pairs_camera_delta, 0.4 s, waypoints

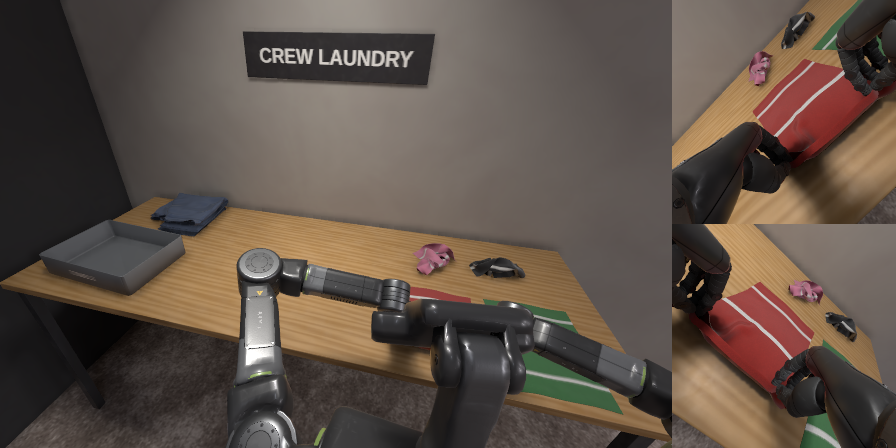R 354 331 811, -3 89 45, 15 -44 89, 0, tips 17 48 120, 27 54 125, 4 53 124, -12 49 122, -27 51 109. L 179 302 855, -4 89 45, -42 39 -82, 0, tips 14 -49 120, 20 -57 126, 4 -54 125, -13 -50 122, -28 -52 110. Base. Camera 733, 2 -87 -50

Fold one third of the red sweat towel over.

R: position x=+1 y=-2 z=+1 rotation rx=-0.5 ry=+0.0 rz=+0.0 thumb thumb_x=+3 thumb_y=+22 thumb_z=-13 index index_x=-7 index_y=-17 index_z=-8 middle middle_x=+1 middle_y=-7 middle_z=-4 ring ring_x=+0 ring_y=+0 ring_z=+0 little little_x=+0 little_y=+0 little_z=+0 | L: position x=+0 y=-3 z=+1 rotation rx=-0.4 ry=-0.2 rz=+0.3 thumb thumb_x=+5 thumb_y=-22 thumb_z=-12 index index_x=-1 index_y=+21 index_z=-9 middle middle_x=+1 middle_y=+9 middle_z=-4 ring ring_x=+0 ring_y=+0 ring_z=+0 little little_x=+0 little_y=+0 little_z=+0 | base forward=+0 left=+0 turn_left=+0.0
